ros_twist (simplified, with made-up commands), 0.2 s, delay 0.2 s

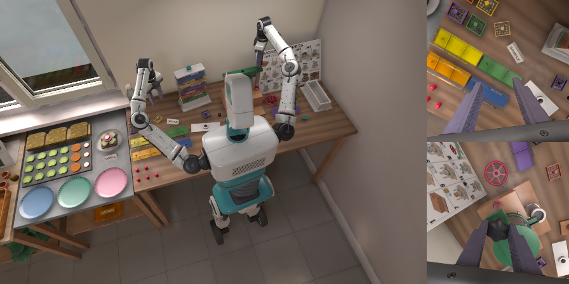R 558 -368 333, 0 0 -100, -74 68 0, 36. L 538 293 308, 0 0 -100, 56 -83 0, 53. Base. Camera -533 294 1391, 52 -15 -84, -36 -93 -5

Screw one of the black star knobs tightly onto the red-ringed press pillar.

right_twist: {linear: {x: -0.001, y: -0.001, z: 0.005}, angular: {x: 0.03, y: -0.01, z: -0.22}}
right_gripper: {position: 0.051}
left_twist: {linear: {x: 0.000, y: 0.000, z: 0.000}, angular: {x: 0.00, y: 0.00, z: 0.00}}
left_gripper: {position: 0.053}
cmd_vel: {linear: {x: 0.000, y: 0.000}, angular: {z: 0.00}}
